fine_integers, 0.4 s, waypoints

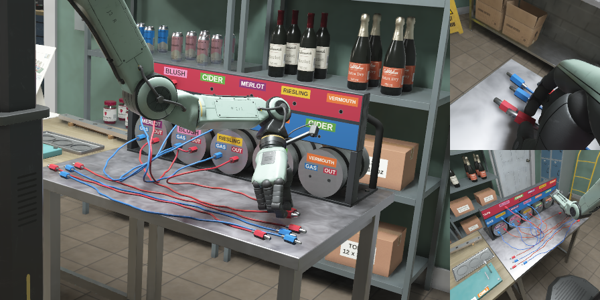R 456 -351 24, 6 -29 -96, -98 -20 0, 0, tips 22 45 128, 24 75 130, 8 52 85, -13 49 75. Base. Camera -860 -985 558, 82 51 -25, 54 -84 7
45636,-35143,2417,22682,-18613,3484,0,2227,4505,12797,2414,7516,12965,777,5230,8468,-1341,4950,7504,0,0,0

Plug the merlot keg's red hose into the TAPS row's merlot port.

46779,-33221,7417,24299,-17248,4861,0,2269,4670,12717,2442,7319,12894,776,5229,8412,-1339,4951,7493,1,0,-3
